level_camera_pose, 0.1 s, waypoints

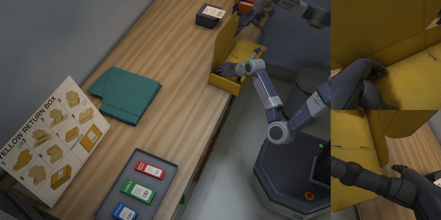R 437 1162 1414, 20 98 5, -95 21 -23, 96, tips 122 1 31, 25 136 105, 4 153 102, -16 137 105, -33 114 95. L 308 1189 1129, 13 95 28, 85 4 -52, 81, tips 15 2 124, 21 -95 126, 4 -95 125, -12 -94 121, -28 -95 107. Base. Camera 2008, -1 79 61, 100 1 0
R609791604520598505405521477096t500500500i500500500m500500500r500500500l500500500 L577797532513595528585504448081t500500500i500500500m500500500r500500500l500500500 B500500500

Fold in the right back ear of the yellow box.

R608792601514599504404514475096t500499501l500501499 L578800532514595528585503448082t500501500r499498501l500498500
